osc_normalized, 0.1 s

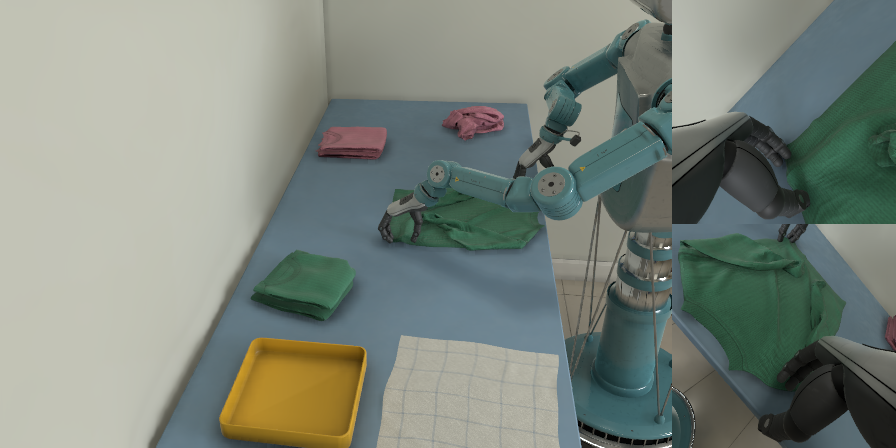R 298 -120 45, -25 -4 -97, 96 14 -26, 44, tips 15 17 125, 21 77 125, 4 76 125. L 652 151 17, 0 1 -100, -100 2 0, 44, tips 16 -17 124, 21 -76 125, 4 -76 125. Base. Camera 508 1650 966, 18 -84 -52, -98 -18 -4

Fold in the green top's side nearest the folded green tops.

[0.014, 0.000, 0.019, 0.000, 0.000, 0.000, 0.07, 0.000, 0.000, 0.000, 0.000, 0.000, 0.000, 0.000, 0.000, 0.000, 0.003, 0.000, 0.000, 0.000, 0.000, 0.000, 0.09, 0.000, 0.000, 0.000, 0.000, 0.000, 0.000, 0.000, 0.000, 0.000, 0.000, 0.000, 0.000]
